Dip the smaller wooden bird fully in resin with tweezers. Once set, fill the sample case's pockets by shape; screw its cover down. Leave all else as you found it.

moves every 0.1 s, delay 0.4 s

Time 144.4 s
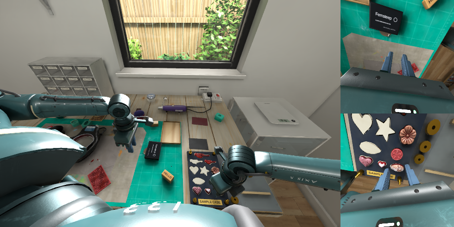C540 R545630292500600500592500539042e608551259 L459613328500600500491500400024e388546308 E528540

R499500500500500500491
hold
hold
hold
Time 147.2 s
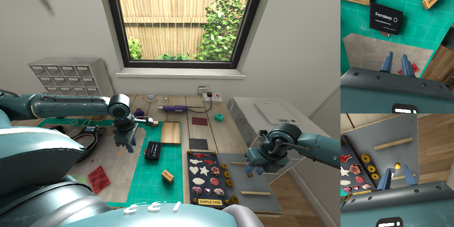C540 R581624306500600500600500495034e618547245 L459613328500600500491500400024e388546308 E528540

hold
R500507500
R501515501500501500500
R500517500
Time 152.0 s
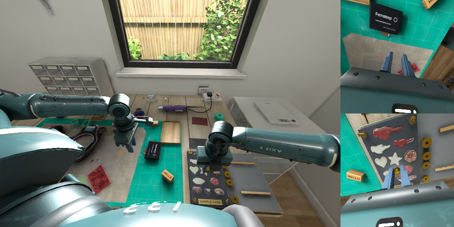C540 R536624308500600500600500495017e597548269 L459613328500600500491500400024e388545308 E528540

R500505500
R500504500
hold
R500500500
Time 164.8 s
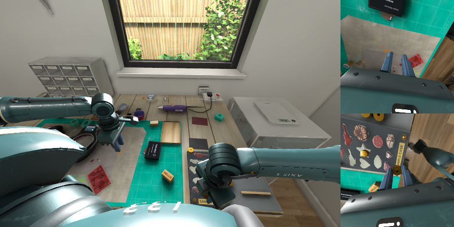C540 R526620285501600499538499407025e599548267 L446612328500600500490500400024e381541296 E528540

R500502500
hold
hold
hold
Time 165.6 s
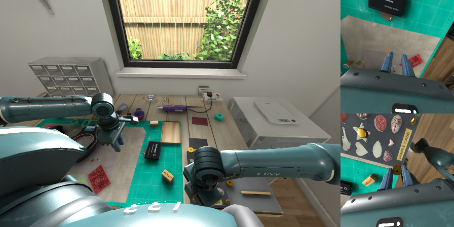C540 R520622285500600500546500411025e592550272 L446612328500600500490500400024e381541296 E528540

R500504500
R500505500
R500505500
R500505500
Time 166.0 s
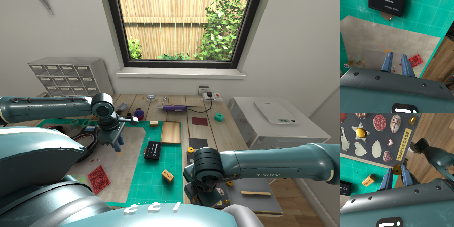C540 R520623284500600500546500411025e592550272 L446612328500600500490500400024e381541296 E528540

R500505500
R500505500
R500503500
hold
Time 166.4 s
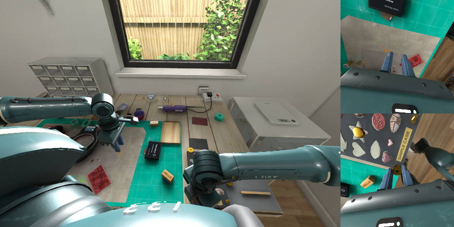C540 R520625284500600500546500411025e592551272 L446613328500600500490500400024e381541296 E528540

hold
R500501500500500500510
R500499500500500500509
R501490500500499500500
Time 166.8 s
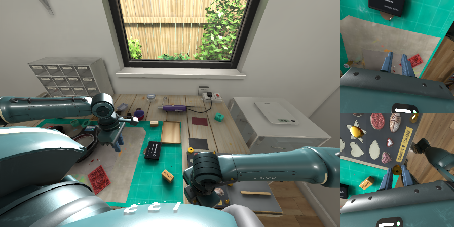C540 R520627284500600500546500411025e591552272 L446613329500600500490500400024e381541296 E528540

R503482501500496500495
R510486504500486500500
R517493507499475500500
R525498510499466500500
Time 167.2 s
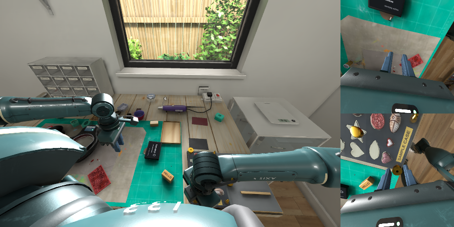C540 R520626284500600500546500411034e591552272 L446613328500600500490500400024e381541296 E528540

R530500512499460501500
R532500513500457501500e520487485
R531500512500456501500
R531500512500455501500
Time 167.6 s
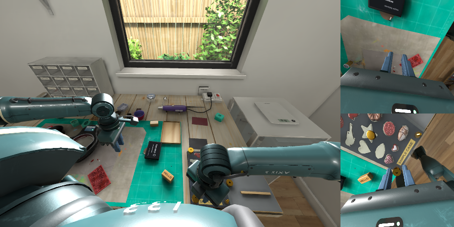C540 R525621286501600500568499427029e595548270 L446613328500600500490500400024e381541296 E528540

R532500512499455500500
R532500512499456500500
R531500512500456501500
R528501511500460501500
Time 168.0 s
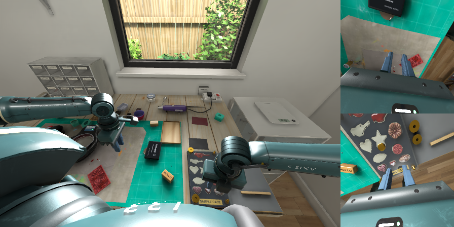C540 R539620292500600500598500483029e603543264 L446612328500600500490500400024e381541296 E528540

R523502509500467500500e508495491
R516505506500477500500 Le500500500
R509509504500486500500
R503507501
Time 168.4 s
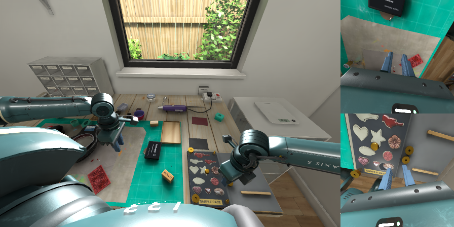C540 R553620297500600500589500546029e610541257 L446612328500600500490500400024e381541296 E528540

R501502501500498500500
hold
hold
hold
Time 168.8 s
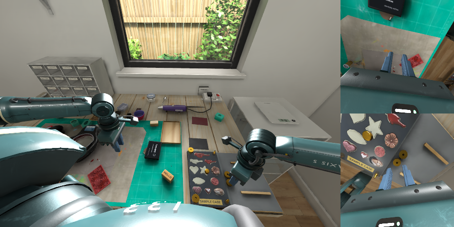C540 R559623299500600500571500571029e612541254 L446612328500600500490500400024e381541296 E528540

R500505499500498500503
R500509499500495500500
R500512499
R500513499
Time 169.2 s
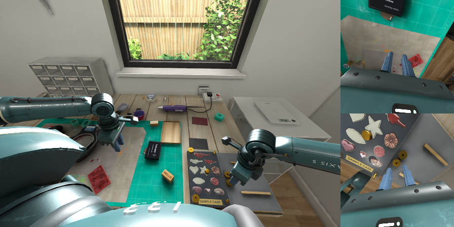C540 R559623299500600500570500571029e612541254 L446612328500600500490500400024e381541296 E528540

R500513500
R500513500
R500513500
R500512500e497504503
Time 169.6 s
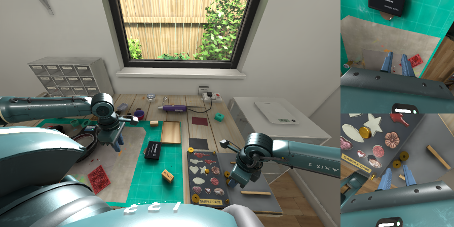C540 R559627299500600500567500574032e612543255 L446612328500600500490500400024e381541296 E528540

hold
R500502500
hold
R500500500500500500484
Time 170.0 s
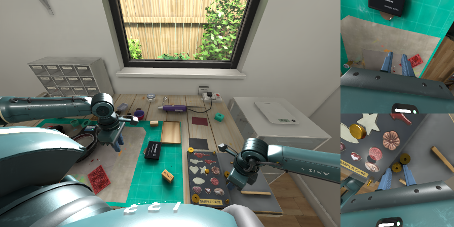C540 R559633299500600500567500574032e611547255 L446612328500600500490500400024e381541296 E528540

hold
hold
hold
R500494500
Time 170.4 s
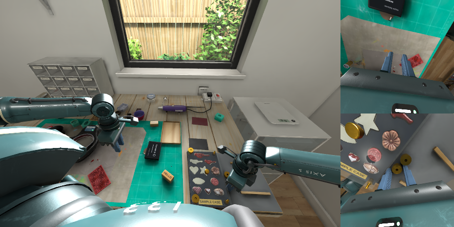C540 R559635299500600500567500574032e611547256 L446613328500600500490500400024e381541296 E528540

R500485500
R500477501
R500473500
R497473495
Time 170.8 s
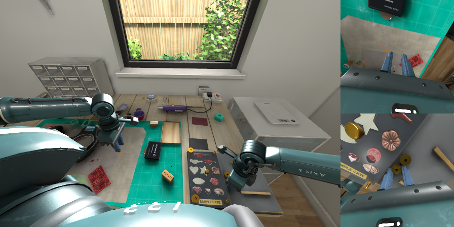C540 R559635299500600500567500574025e611547256 L446613328500600500490500400024e381541296 E528540

R492479486
R486488477
R482495469
R482500469e500498500
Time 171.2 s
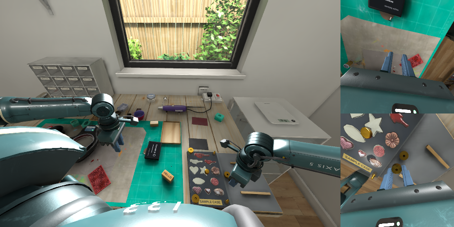C540 R559624299500600500567500574025e612543255 L446613328500600500490500400024e381541296 E528540

R486502476e498500502
R491504486e499501502
R496507493
R499507497
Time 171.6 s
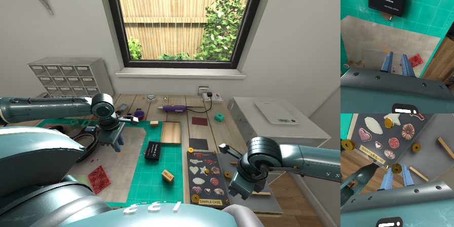C540 R552620288500600500567500574025e613539253 L446613328500600500490500400024e381541296 E528540

hold
hold
hold
hold
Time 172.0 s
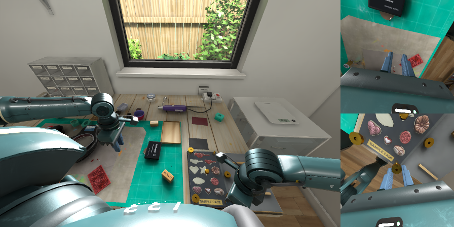C540 R549622282500600499567500574025e613539254 L446612328500600500490500400024e381541296 E528540

hold
hold
R500501500
R499502500
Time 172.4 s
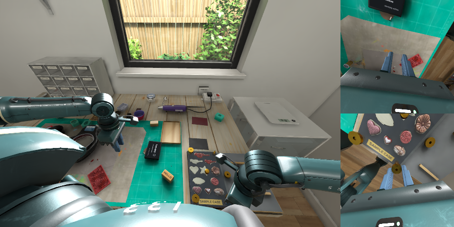C540 R549622282500600499567500574025e613540254 L446612328500600500490500400024e381541296 E528540

R499504500
R500505500
R500505500
R500505500
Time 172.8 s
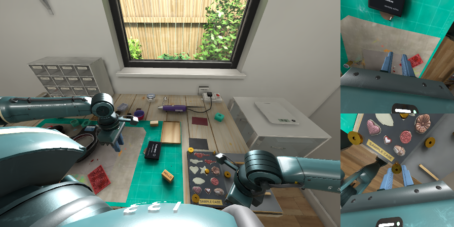C540 R549623282500600500567500574025e613540254 L446612328500600500490500400024e381541296 E528540

R500500500
hold
hold
hold
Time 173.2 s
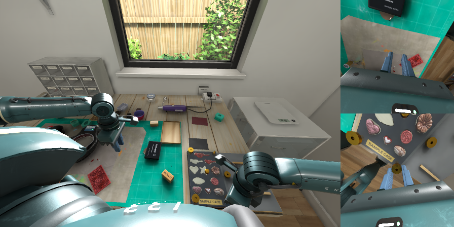C540 R549624282500600499567500574025e612541254 L446612329500600500490500400024e381541296 E528540

hold
hold
R500500501
R500501501
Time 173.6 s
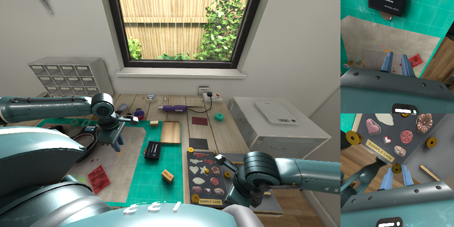C540 R549624282500600499567500574025e613541254 L446612328500600500490500400024e381541296 E528540

R500502501
R500503501
hold
R499502500
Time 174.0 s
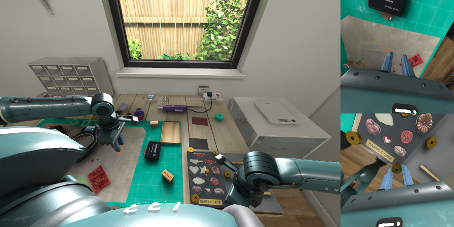C540 R549624282500600499567501574025e613541254 L446612329500600500490500400024e381541296 E528540

R499502500
R500502501
R500502501
hold
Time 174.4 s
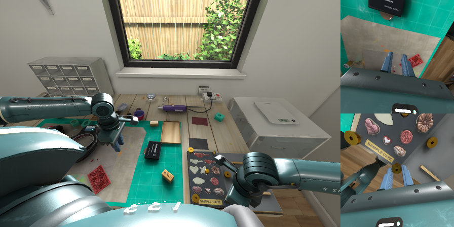C540 R549625282500600499567500574025e612542254 L446612329500600500490500400024e381541296 E528540

R500501501
R500501500
R500502500
hold
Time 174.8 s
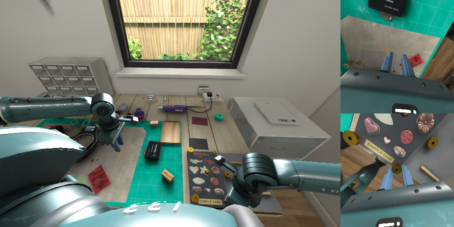C540 R549626282500600499567500574025e612542254 L446612329500600500490500400024e381541296 E528540

R500501500
R499501501
R499503501
hold
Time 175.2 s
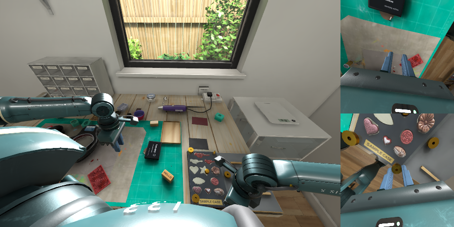C540 R549626282500600499567500574024e612543254 L446612328500600500490500400024e381541296 E528540

hold
R500503500
R500502500
hold
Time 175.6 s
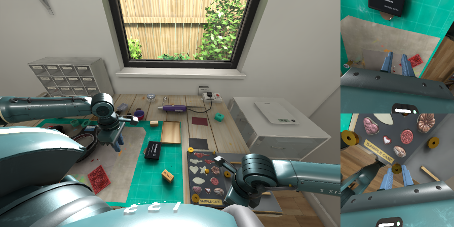C540 R549626282500600499567500574024e612543255 L446612329500600500490500400024e381541296 E528540

hold
R501502499
R500502500
hold
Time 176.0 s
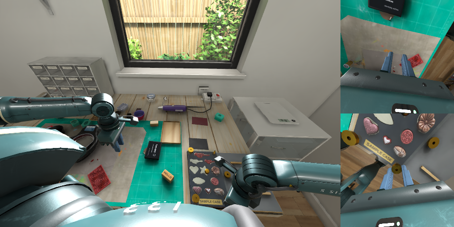C540 R549626282500600499567500574024e612543254 L446612329500600500490500400024e381541296 E528540

R500503500
hold
R501503501
R501502500
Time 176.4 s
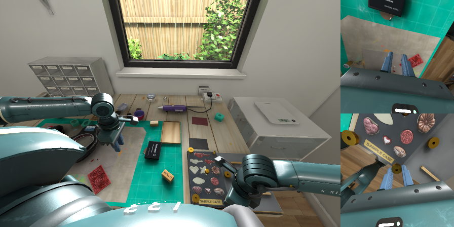C540 R549626282500600500567500574024e612543254 L446612329500600500490500400024e381541296 E528540

R501502499
hold
R501503499
R500503498
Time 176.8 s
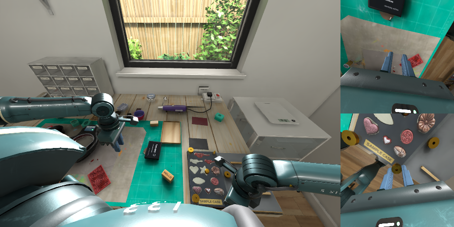C540 R549626282500600500567500574024e612543254 L446612329500600500490500400024e381541296 E528540

hold
R499503499
hold
R498502499
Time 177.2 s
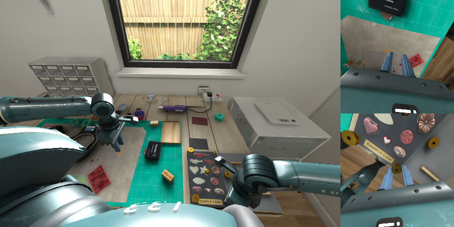C540 R549626282500600500567500574024e613543254 L446612329500600500490500400024e381541296 E528540

R498503500
R499503501
R499502501
R498502502
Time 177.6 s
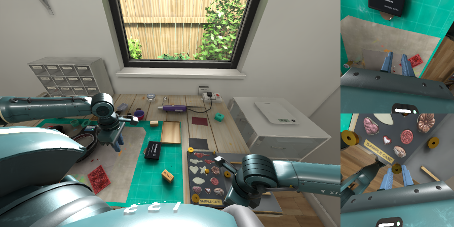C540 R549626282500600500567500574024e612543254 L446612329500600500490500400024e381541296 E528540

R499502502
R501502502
R501502503
hold
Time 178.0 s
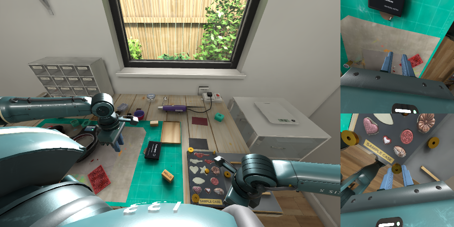C540 R549626282500600500567500574024e612543254 L446612329500600500490500400024e381541296 E528540

R502503502
R503502501
hold
hold
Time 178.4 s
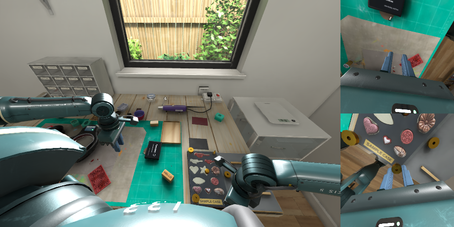C540 R549626282500600499567501574024e612543255 L446612329500600500490500400024e381541296 E528540

R504503500
R504503499
R503503498
hold
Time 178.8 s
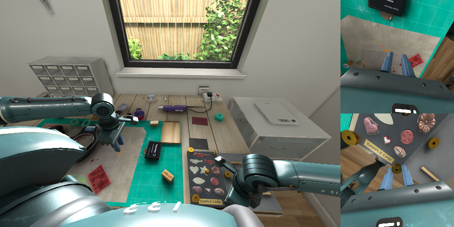C540 R549626282500600499567501574024e613543254 L446612329500600500490500400024e381541296 E528540

R503503497
R502503496
R501503496
R500503496
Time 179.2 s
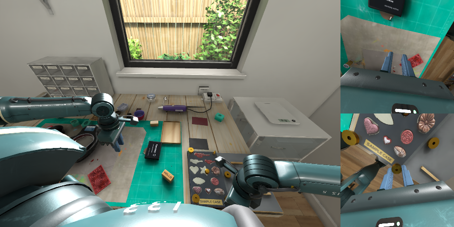C540 R549626282499600500567500574024e613543253 L446612328500600500490500400024e381541296 E528540

hold
R498504496
R498503496
R497503497
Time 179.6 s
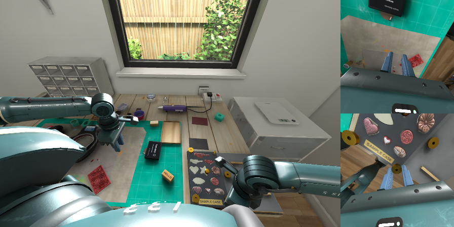C540 R549626282500600501567500574024e613543253 L446612328500600500490500400024e381541295 E528540

R496503498
hold
R495503499
R496503500
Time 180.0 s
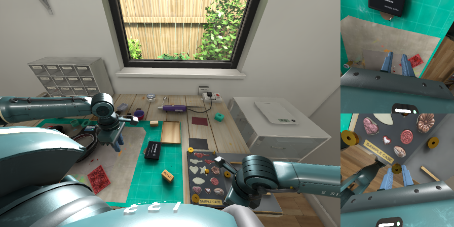C540 R549626282500600501567499574024e612543254 L446612328500600500490500400024e380541295 E528540

R497502500
R498502500
R500502500
R501502500
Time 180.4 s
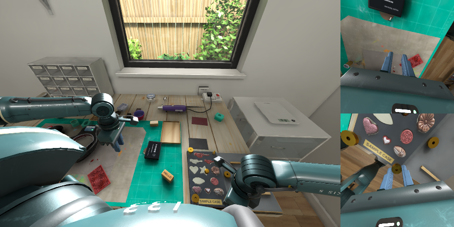C540 R549626282501600500567499574024e612543255 L445612329500600500490500400024e380541296 E528540

R502502499
R502503499
hold
hold
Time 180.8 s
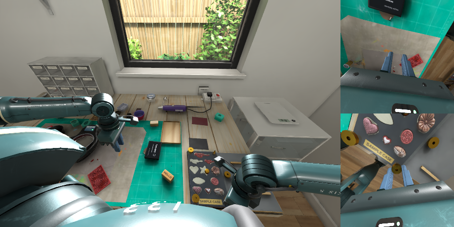C540 R549626282500600500567500574024e612543254 L446612329500600500490500400024e381541296 E528540

hold
R503503500
R504503500
hold
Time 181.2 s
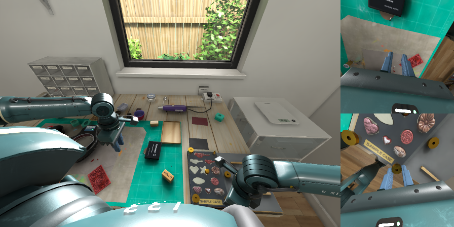C540 R549626282500600500567500574024e613543254 L446612329500600500490500400024e381541296 E528540

R505503501
R507503501
R508503500500500499500
R506503500
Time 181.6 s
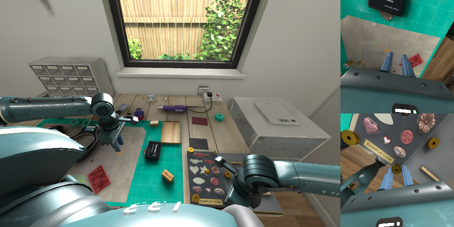C540 R549626282499600500567500575024e613543254 L446612329500600500490500400024e381541296 E528540

hold
R505503500
R505503499
R506503498
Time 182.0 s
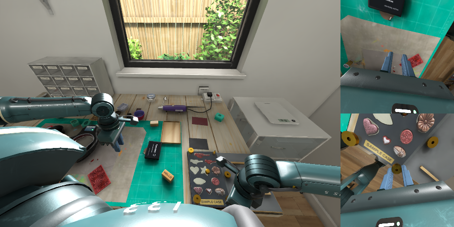C540 R550627282499600500566500575024e614543253 L446612329500600500490500400024e381541296 E528540

R506503497
R500500500500500500500
hold
hold
